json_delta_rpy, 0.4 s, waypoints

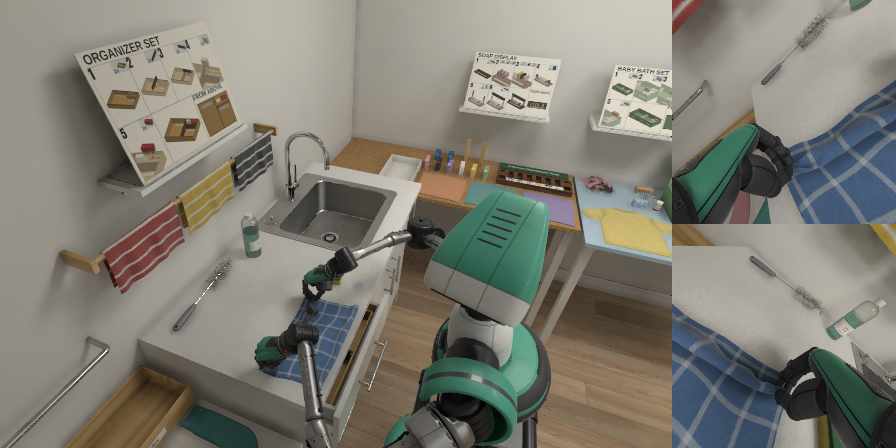R 549 -124 171, 0 0 -100, 100 -1 0, 0, tips 16 43 122, 23 56 124, 6 54 124, -10 43 56, -22 42 51. L 552 152 174, 0 0 -100, -100 0 0, 0, tips 16 -43 122, 23 -55 124, 6 -53 123, -11 -43 56, -22 -42 51. Base. Camera 153 718 1164, 29 -75 -59, -93 -36 1

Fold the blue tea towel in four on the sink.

{"right": {"position": {"x": 2.1, "y": -0.6, "z": -2.4}, "rotation": {"roll": 0.0, "pitch": -0.1, "yaw": 0.0}, "thumb": {"thumb_x": 0.1, "thumb_y": 9.1, "thumb_z": -3.4}, "index": {"index_x": -1.0, "index_y": -6.1, "index_z": -2.2}, "middle": {"middle_x": -0.4, "middle_y": -4.7, "middle_z": -2.2}, "ring": {"ring_x": -0.2, "ring_y": 0.3, "ring_z": -0.2}, "little": {"little_x": 0.4, "little_y": 0.0, "little_z": 0.0}}, "left": {"position": {"x": 1.8, "y": 0.4, "z": -2.1}, "rotation": {"roll": 0.3, "pitch": 0.6, "yaw": 0.0}, "thumb": {"thumb_x": 1.0, "thumb_y": -9.8, "thumb_z": -4.0}, "index": {"index_x": -1.0, "index_y": 5.7, "index_z": -2.1}, "middle": {"middle_x": -0.1, "middle_y": 3.1, "middle_z": -1.6}, "ring": {"ring_x": -0.2, "ring_y": -0.3, "ring_z": -0.3}, "little": {"little_x": 0.4, "little_y": 0.0, "little_z": 0.0}}}
